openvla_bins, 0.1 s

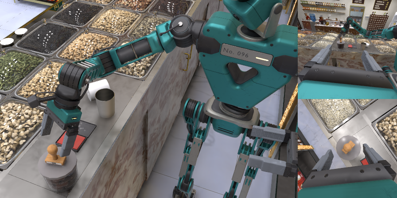R -266 121 853, -34 87 37, -69 -49 52, 94. L 248 108 697, -94 -17 29, 34 -54 77, 94. Camera 842, 1 -74 -67

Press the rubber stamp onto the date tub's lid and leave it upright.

133 115 122 126 126 131 255 128 128 128 128 128 128 255
